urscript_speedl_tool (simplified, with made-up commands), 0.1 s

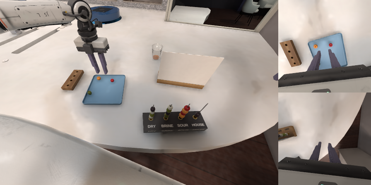R 552 265 287, 0 100 0, 83 0 -55, 30. L -200 352 439, 1 100 -1, 99 -1 -14, 34. Base. Head 20 51. Camera 443, 0 77 63, 100 0 0

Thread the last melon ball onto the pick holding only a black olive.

right: speedl(in_tool([0.000, 0.000, 0.000, 0.00, 0.00, 0.00]), a=5)
right: rq_move(195)
left: speedl(in_tool([0.057, -0.133, 0.058, 0.01, 0.02, -0.25]), a=5)
left: rq_move(187)
set_base([0.000, 0.000, 0.00])
set_head([0.00, 0.00])
